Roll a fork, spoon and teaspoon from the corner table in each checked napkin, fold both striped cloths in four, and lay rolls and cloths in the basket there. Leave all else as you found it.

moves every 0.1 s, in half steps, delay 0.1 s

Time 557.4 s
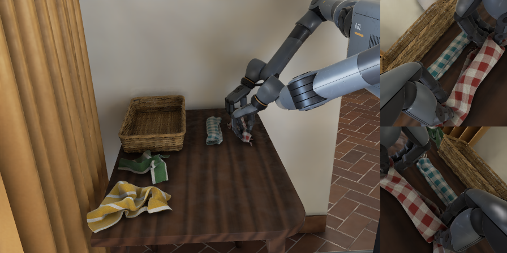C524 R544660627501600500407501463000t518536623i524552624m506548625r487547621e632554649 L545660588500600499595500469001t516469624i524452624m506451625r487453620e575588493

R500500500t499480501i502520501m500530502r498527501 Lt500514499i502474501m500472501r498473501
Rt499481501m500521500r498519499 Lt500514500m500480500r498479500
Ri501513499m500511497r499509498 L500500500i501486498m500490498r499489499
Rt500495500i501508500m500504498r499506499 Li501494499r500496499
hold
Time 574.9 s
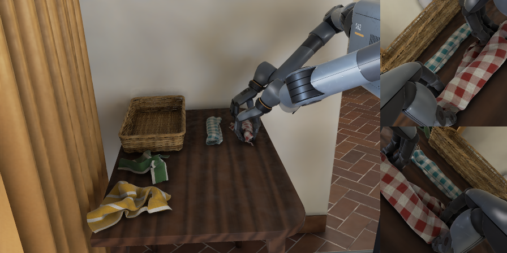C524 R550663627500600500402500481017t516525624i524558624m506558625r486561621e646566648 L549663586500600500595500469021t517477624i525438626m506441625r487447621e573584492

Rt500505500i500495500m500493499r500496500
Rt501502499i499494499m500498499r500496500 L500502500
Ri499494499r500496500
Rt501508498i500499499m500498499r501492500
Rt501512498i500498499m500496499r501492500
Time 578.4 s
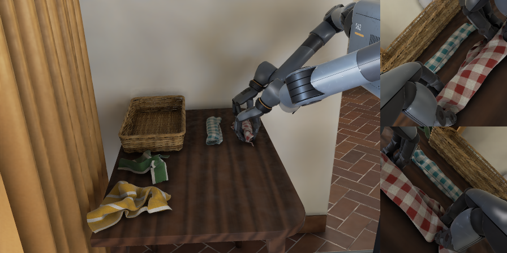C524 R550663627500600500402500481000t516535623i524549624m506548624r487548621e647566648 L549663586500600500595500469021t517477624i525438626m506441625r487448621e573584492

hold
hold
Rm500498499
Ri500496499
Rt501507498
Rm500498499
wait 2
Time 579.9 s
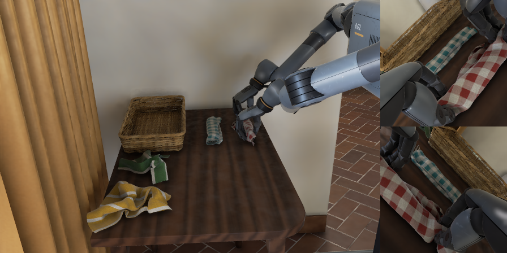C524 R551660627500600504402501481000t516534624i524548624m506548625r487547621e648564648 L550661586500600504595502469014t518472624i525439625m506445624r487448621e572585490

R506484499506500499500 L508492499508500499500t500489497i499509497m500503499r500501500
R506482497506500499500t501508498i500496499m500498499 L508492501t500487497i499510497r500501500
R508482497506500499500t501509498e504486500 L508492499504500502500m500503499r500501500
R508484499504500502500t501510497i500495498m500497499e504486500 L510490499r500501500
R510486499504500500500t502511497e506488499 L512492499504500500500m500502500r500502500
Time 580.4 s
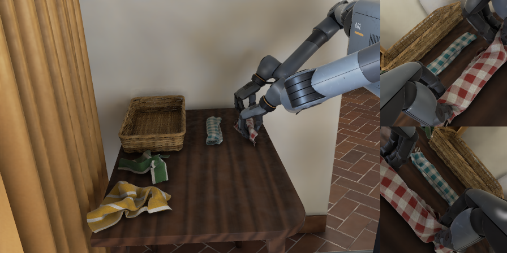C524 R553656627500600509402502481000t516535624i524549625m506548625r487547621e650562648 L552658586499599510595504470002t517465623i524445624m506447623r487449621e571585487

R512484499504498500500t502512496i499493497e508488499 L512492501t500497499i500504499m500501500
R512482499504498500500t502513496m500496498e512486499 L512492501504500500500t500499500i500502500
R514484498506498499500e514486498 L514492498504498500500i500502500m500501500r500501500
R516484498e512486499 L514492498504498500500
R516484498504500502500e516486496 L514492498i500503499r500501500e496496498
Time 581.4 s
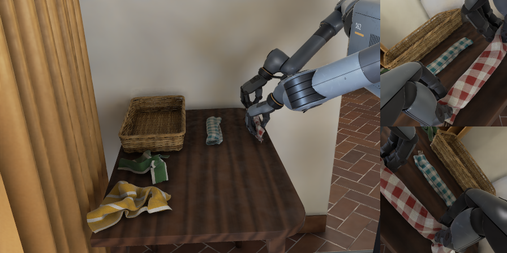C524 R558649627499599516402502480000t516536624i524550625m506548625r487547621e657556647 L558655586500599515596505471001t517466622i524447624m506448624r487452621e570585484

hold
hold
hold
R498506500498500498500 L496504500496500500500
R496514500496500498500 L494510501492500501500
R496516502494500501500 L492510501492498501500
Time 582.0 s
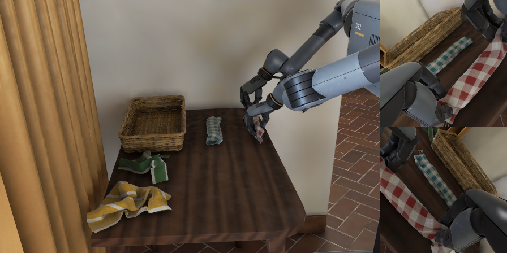C524 R558650627500599514402503480000t516536624i524550625m506548625r487547621e656556647 L557656586499599513595504471001t517466622i524447624m506448624r487452621e570585485

R494514503494500501500 L490506499
R490510501496498500500 L488502499498500500500
R486508500496498500500 L486502498498500498500
R484508500 L484502500496498498500
R480506500498500498500 L482500500
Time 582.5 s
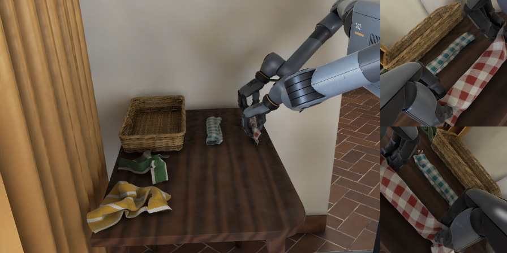C524 R556654627499600510402501479000t516536624i524550625m506548625r487547621e653558648 L554658586500600509596503471001t517466622i524447624m506448624r487452621e571584487

R480504500496498498500 L482500500498498500500
R480504498496498500500 L484502500498498500500
R480506500 L486502500
R482506500498498500500 L486502500498500500500
R482504500 L486502500496498500500
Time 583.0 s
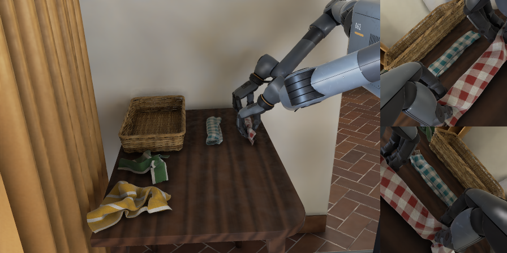C524 R550656627500600507402501478000t516536624i524550625m506548625r487547621e646558649 L549658586500600507596502473001t517466622i524447624m506448624r487452621e571584488

R482504500498500500500 L486502500
R482506500496500500500 L486504500
R484508500496498500500 L486504500498500500500e499494508
R486506500 L488504499
R488506499498500500500 L490502499498498500500
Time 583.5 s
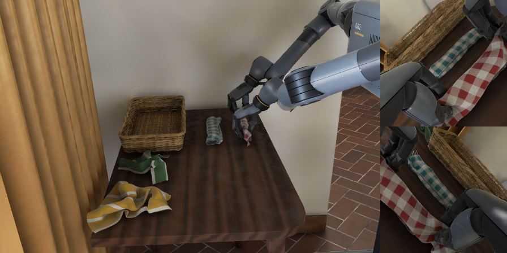C524 R545658627500600505403501476000t516536624i524550625m506548625r487547621e641560649 L545659586500600504596501473001t517466622i524447624m506448624r487452621e572584490

R490508499498500500500 L490504499498498500500
R490508499498498500500 L492504501498500500500
R492508499498500500500 L494504501498500500500
R494508501498500500500 L492504499496500500500
R494508501496500500500 L494506499
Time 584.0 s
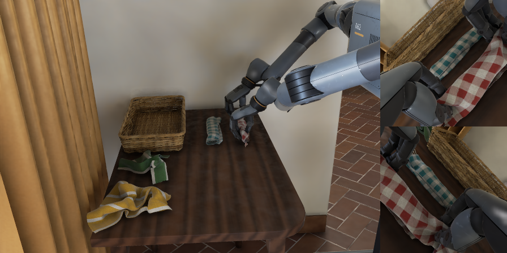C524 R543660627500600503403500476000t516536624i524550625m506548625r487547621e639562649 L543660586500600502597501474001t517466622i524447624m506448624r487452621e572583492

R496508500 L496506500498500500500
R498506500
hold
hold
hold
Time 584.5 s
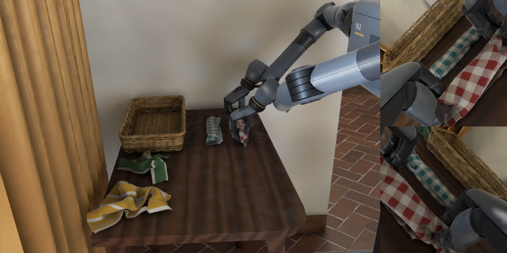C524 R542661627500600501403500476000t516536624i524550625m506548625r487547621e638563649 L542661586500600500597500474001t517465622i524447624m506448624r487452621e573584493

hold
L498502500
hold
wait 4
Rt501510497i500495498m500499498r500503500
Rt501499499i501506501m500510500r499507500
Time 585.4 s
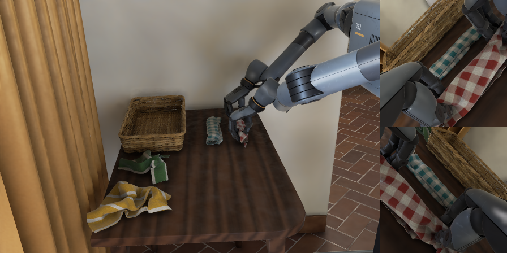C524 R542661627500600501403500476000t516536624i524550625m506548625r487548621e638563649 L542661586500600500597500474001t517465622i524447624m506448624r487452621e573584493

Rt501488500i502519501m500521500r498525502
Rt500484500i502522500m500523500r498526502
R500500500t500483500r498517500
Rt500488500i501508499r499505498
Rt500492500
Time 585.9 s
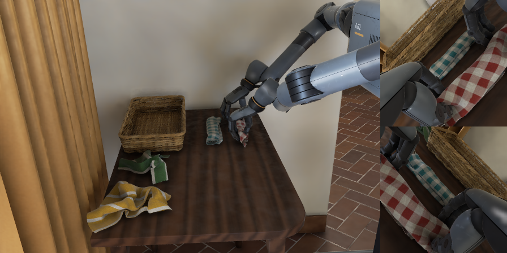C524 R542661627500600501403500476037t517519623i526572625m506573625r485574622e638563649 L542662586500600500597500474001t517465622i524447624m506448624r487452621e573584493

Rm500501500
hold
Rt500499500
R500498500t500501500
Rt500502500
R500498500t500503500
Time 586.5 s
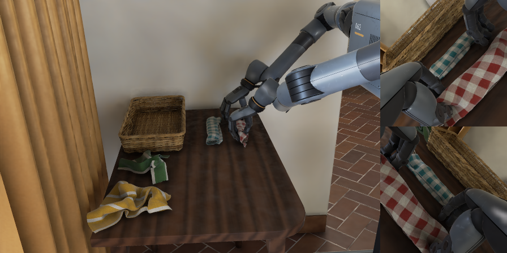C524 R542661627500600501403500476042t517515623i526573624m506574625r485574621e638563649 L542662586500600500597500474001t517465622i524447624m506448624r487452621e573584493

R500498500t500503500
Rt500503500
R500498498
hold
hold
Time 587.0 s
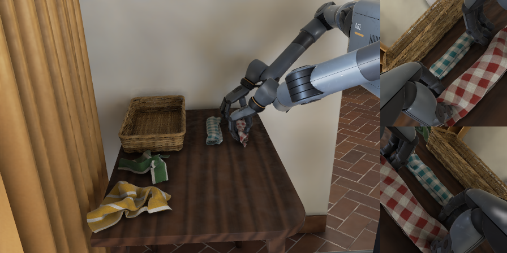C524 R542660627500600501403500476038t517519623i526573624m506574625r485574621e638563649 L542662586500600500597500474001t516465622i524447624m506448624r487452621e573584493

hold
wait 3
R500486500
R500474500
R502470500
R500474500
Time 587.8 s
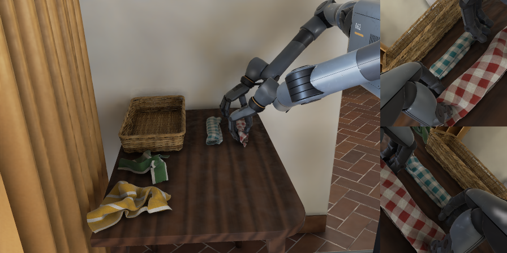C524 R542658627500600501403500476038t517520623i526573624m506574625r485574621e637560649 L542662586500600500597500474001t516465622i524447624m506448624r487452621e573584493

R500478502500502498500
R501482508500506498500
R503484522498510500500
R506488536498510500500
R508490547500512500500
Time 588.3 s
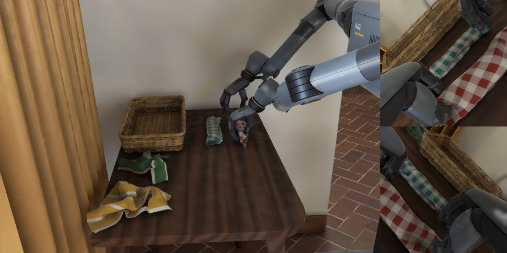C524 R542652629500600501402500480038t517520623i526573624m506574625r485574621e637553649 L542662586500600500597500474001t516465622i524447624m506448624r487452621e573584493

R506492552500512500500
R506496550500512500500
R505498546500510500500
R505502544500510500500
R503506542500510500500
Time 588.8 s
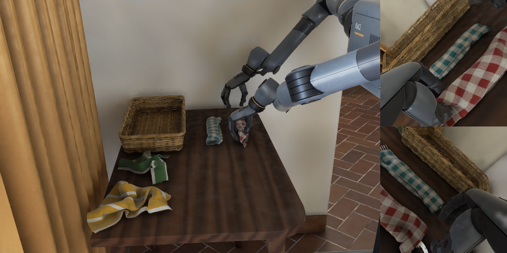C524 R544650642500600500400500491038t517520623i526573624m506574625r485574621e638547649 L542662586500600500597500474001t516465622i524447624m506448624r487452621e573584493

R501512542500510500500
R500512538500508500500
R501508522
R499502508
R500500500 L500500500
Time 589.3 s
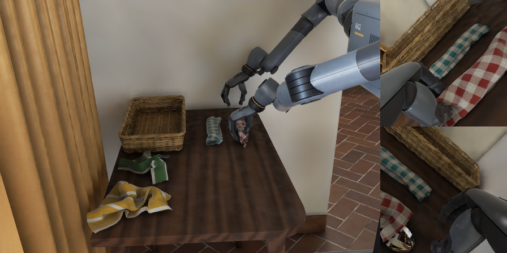C524 R544652652500600500400500498038t517520623i526573624m506574625r485574621e637548649 L542662586500600500597500474001t516465622i524447624m506448624r487452621e573584493

hold
hold
hold
R500502500t500505500i500495500m500494500r500495500
R500504500t500510500i499490500m500489500r501489500
R500506500t500511500i499489500m500488500r501489500
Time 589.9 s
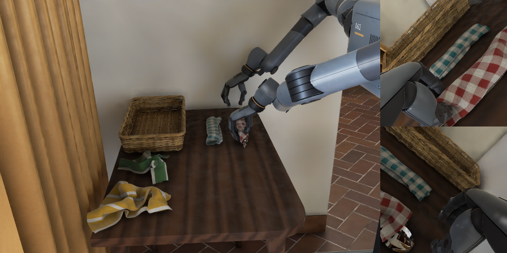C524 R544653652500600500400500498028t517524623i525569625m506568625r485569621e637549649 L542662586500600500597500474001t516465622i524447624m506448624r487452621e573584493

R500506502t500509500i500496500m500494500r500495500
R500506502t500502500i500496500m500496500r500496500
R500504500t500502500
R500506502i500498500
R500506502t500506499i500497499m500498499
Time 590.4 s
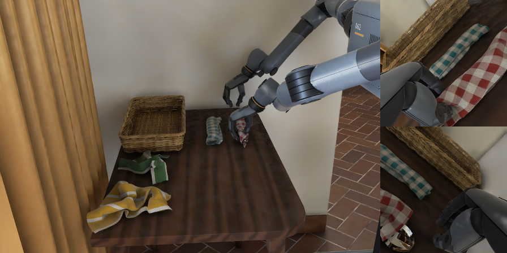C524 R544654653500600500400500498013t517531623i525561625m506560625r486561621e637550649 L542662586500600500597500474001t516465622i524447624m506448624r487452621e573584493

Rt500499500i500499500m500500499
Rt500503499i500498499m500499499
Rt500499501i500501501m500501501
Rm500501501
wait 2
R514508496
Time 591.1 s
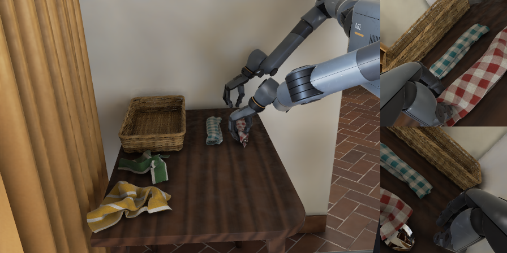C524 R544655653500600500400500498011t517533624i525561625m506560625r486560621e637551649 L542662586500600500597500474001t516465622i524447624m506448624r487452621e573584493

R528516495
R530516497
R526516495
R517516494
R512514497
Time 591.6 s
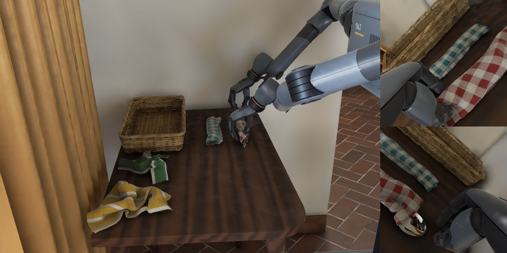C524 R551659652500600500400500499011t517533624i525561625m506560625r486560621e643554649 L542661586500600500597500474001t516465622i524447624m506448624r487452621e573584493

R508514497
R506516497
R502512496
R501508494
R501504494
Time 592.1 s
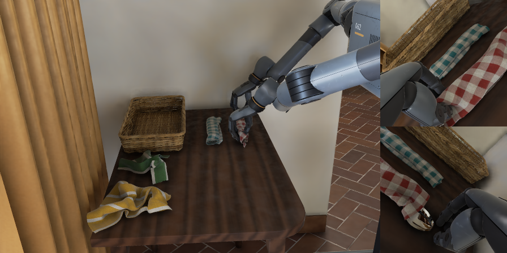C524 R552663651500600500400500498011t517533624i525561625m506560625r486560621e646559649 L542662586500600500597500474001t516465622i524447624m506448624r487452621e573584493

R501502494
R501500494
R501500492
R501500492
R501500492
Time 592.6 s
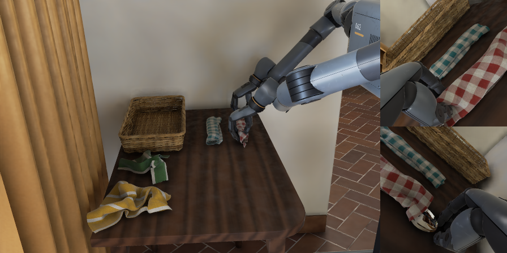C524 R552663649500600500400500498011t517533624i525561625m506560625r486560621e647560649 L542662586500600500597500474001t516465622i524447624m506448624r487452621e573584493

R501500490
R499498488
R499498488
R498500486
R500500486
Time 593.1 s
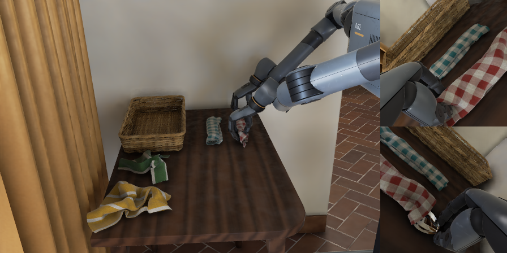C524 R552663646500600500400500498011t517533624i525561625m506560625r486560621e648562648 L542662586500600500597500474001t516465622i524447624m506448624r487452621e573584493

R498500486
R498500484
R498500482
R496500482t500500499i500499499
R496500482
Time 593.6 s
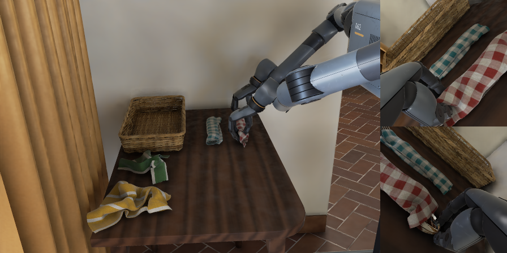C524 R552663642500600500400500498011t517533624i525561625m506560625r486560621e650564648 L542662586500600500597500474001t516465622i524447624m506448624r487452621e573584493

R496500480
R496498480 Lt501497500
Rt501501500 Lt501496499i500503499m500502499
R500500496t501502500m500499500r500496500 Lt501495499
Rt501506499i500497499m500498499r501494500 Lt501494499i500504499
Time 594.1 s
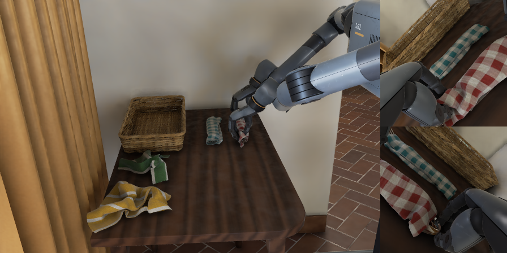C524 R551663638500600500400500498011t516532623i525560624m506560625r486560621e650567647 L542661586500600500597500474001t516465623i524447624m506448624r487452621e573584493

Rt502510497i500495498m500497498 Lt502493499
Rt501508498i500495499m500498499r500498500 Lt502492498i500505499m500503499
Rt501504499r500499500 Lt502491498i500506498m500504499
Rt500500501
Rm500499500r500499500
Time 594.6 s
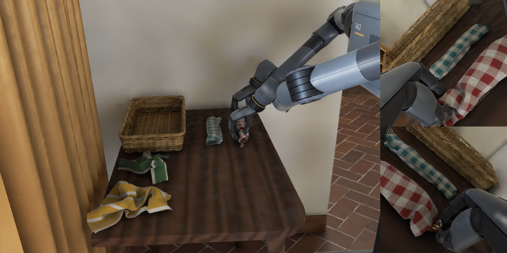C524 R551663638500600500400500498002t517539622i524557624m506557624r487555621e650567647 L542661586500600500597500474000t516465623i524447625m506448625r487452621e573584493

Rt500499500i500500501r500499500 Lt502490497i499506498m500505498
Rt500499500r500498500
Rt500498500
Rt500498501m500500501 Li499507498
hold
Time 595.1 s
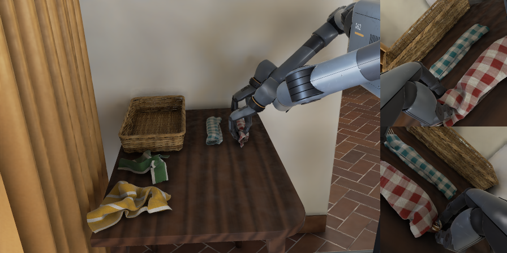C524 R551663638500600500400500498004t516537623i524557625m506557624r487553621e650567647 L542661586500600500597500474000t516465623i524447625m506449625r487452621e573584493

hold
Rt501501500m500499500r500499500 Lm500505498
hold
Rr500499500 Lt502489497
Li499507497
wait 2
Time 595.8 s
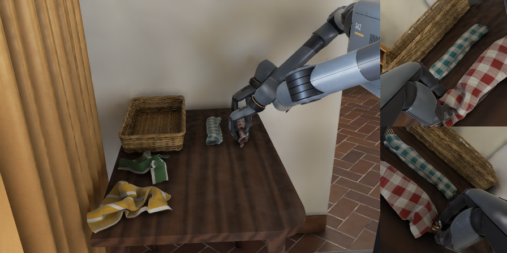C524 R551663638500600500400500498004t517536623i524557625m506556624r487551621e650567647 L542661586500600500597500474000t516465623i524448625m506449625r487452621e573584493

hold
hold
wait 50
R500498502 L502502496
R501498506 L501504494
R499496508t500498500i500503500m500504500r499509500 L499504492
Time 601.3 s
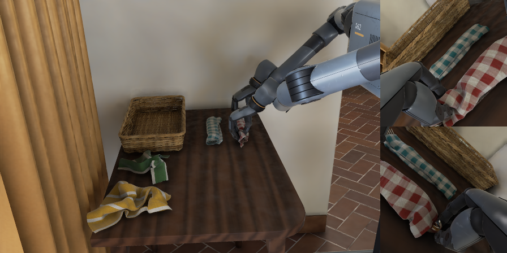C524 R551663638500600500400500498004t517536623i524557625m506556624r487551621e650567647 L542661586500600500597500474000t516465623i524448625m506449626r487452621e573584493

R499496510 L499504490
R499498510 L499504490
R501498508t500499500 L499504490
R500498504t500499500
hold
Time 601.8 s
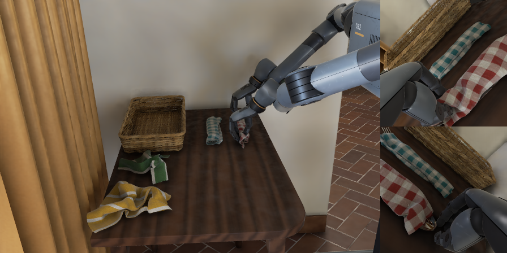C524 R551662641500600500400500498009t517534623i525560625m506560624r486560621e649565648 L542662584500600501597500474000t516464623i524447625m506449625r487452621e572584491

hold
hold
hold
hold
R499480506 Lt501490497
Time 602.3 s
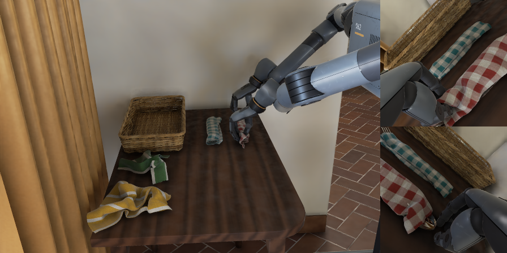C524 R551662641500600500400500498010t517534623i525560625m506560624r486560621e649565648 L542662584500600501597500474000t516464623i524447625m506449625r487452621e572584491

R499464510 Lt501497499i500500499m500497499r499493501
R500474504 L500502498t501508500i501486501m500486500r498481501
R500492500 Lt500516501i502481500m500482500r498477500
Lt500517501i502483500m500487499r499485499
Lt500515500i501490499m500489499r499491499
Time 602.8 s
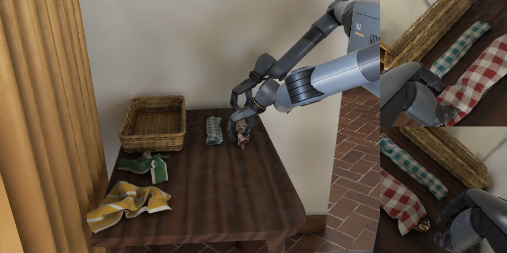C524 R551657642500600500400500498010t517534623i525560625m506560624r486560621e649559648 L542662584500600501597500474016t517470623i525436625m506437625r486435622e572584490

Lt500511500
Lt500508500
Lr500499500
hold
Lt500501500
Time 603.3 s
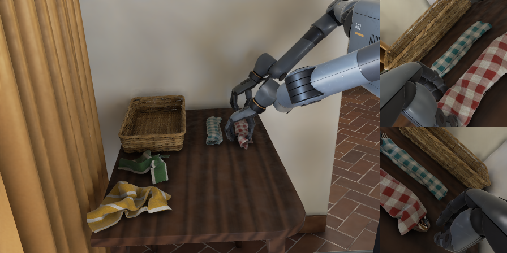C524 R551657642500600500400500498010t517534623i525560625m506560624r486560621e649559648 L542662584500600500597500474042t517485623i526426624m506426624r485426621e572584490

Lt500499500
Lt500498500
Lt500498500
Lt500497500
Lt500497500
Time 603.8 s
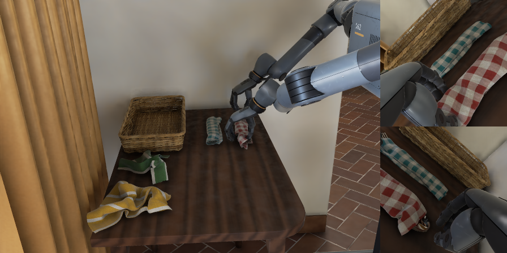C524 R551657642500600500400500498010t517534623i525560625m506560624r486560621e649559648 L542662584500600500597500474041t517484623i526426624m506426624r485426621e572584490

Lt500497500
Lt500497500
Lt500497500
Lt500497500
hold
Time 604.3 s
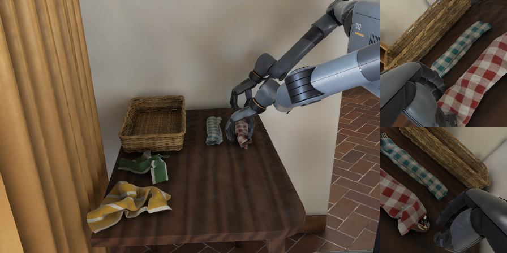C524 R551657642500600500400500498010t517534623i525560625m506560624r486560621e649559648 L543662584500600500597500474039t516481623i526426624m506426624r485426621e572584490

Lt500497500
R500498500t500497500i500503500m500503500r500503500 L498500500
R500492500t500491500i501509500m500509500r499509500 L498490500
R500486500t500490500i501510500m500510500r499509500 L498478500
R500484500r499507500 L500470498t500501500
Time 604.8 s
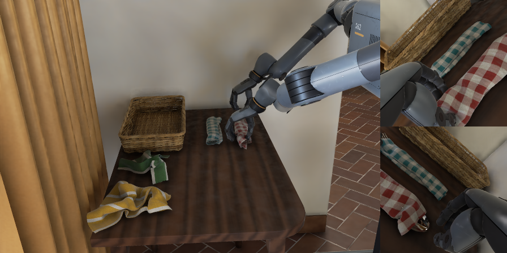C524 R551656642500600500400500498017t517530623i525563625m506563624r486564621e649558648 L542661584500600500597500474036t516479623i526426624m506426624r485426621e572584490

R500482498 L500468498e489480495
R502482498 L500466500
R500482500 L500464500
R500484500 L501462494
R500484500 L502458486
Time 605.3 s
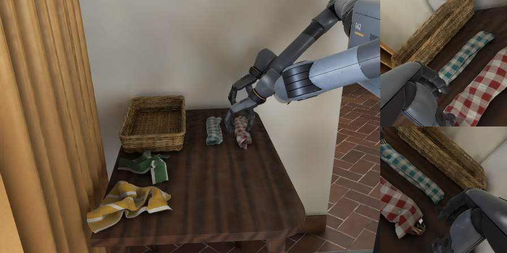C524 R551652642500600500400500498031t517523623i526571625m506570624r485571621e649553648 L542652584500600501597501474037t516480623i526426624m506426624r485426621e569579489

R500484500 L506454461500502498500
R500484498 L506450435498504498500e474470429
R500482498 L506450415e474464414
R500482498502498500500 L507454407498502500500e481466408
R502484498500496500500 L505464409500504498500
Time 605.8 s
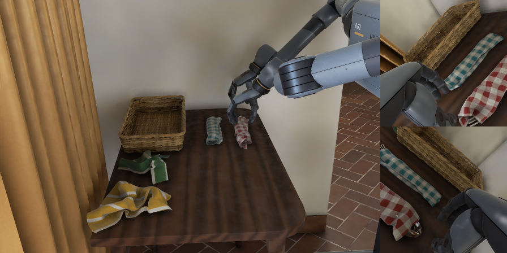C524 R551647642500600500400500498031t517523623i526571625m506570624r485571621e649549648 L543639571500600500596500472037t516480623i526426624m506426624r485426621e563572474

R502484498500496500500e502488498 L504474415500506498500
R502484498500496500500e510492499 L502482417498506498500
R502484498500494500500e510494499 L502484417498506498500
R504484498500494500500e506494497 L500484417500506500500
R504486496500496500500e514500498 L500486417500506500500
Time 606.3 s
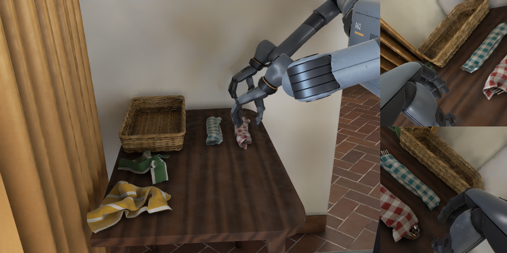C524 R551643642500600500400500494031t517523623i526571625m506570624r485571621e650546648 L544631547500600500594500467037t516480623i526426624m506426624r485426621e564566449

R503484494500496500500e516504498 L500486417500506498500
R503484494500496500500e516504498 L498486416498506498500
R505486493500496500500e516504496 L498488414498506500500
R505484491500494500500e516504496 L496486416500506500500
R507486491e518506498 L496488414500506498500
